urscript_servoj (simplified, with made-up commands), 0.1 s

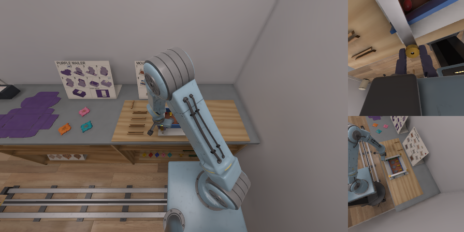R joints -46 38 -8 121 8 25 33, 393 273 93, 0 0 -100, -23 -97 0, 25. Torso joints 523. Base. Head 0 54. Camera 13 185 741, 59 0 -81, 0 -100 0
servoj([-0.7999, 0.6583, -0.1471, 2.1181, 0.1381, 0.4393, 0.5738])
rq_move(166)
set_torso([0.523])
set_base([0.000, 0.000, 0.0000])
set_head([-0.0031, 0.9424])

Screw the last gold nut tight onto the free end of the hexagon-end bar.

servoj([-0.8814, 0.6731, -0.2689, 2.1117, 0.3152, 0.4707, 0.8696])
rq_move(200)
set_base([0.000, 0.000, 0.0002])
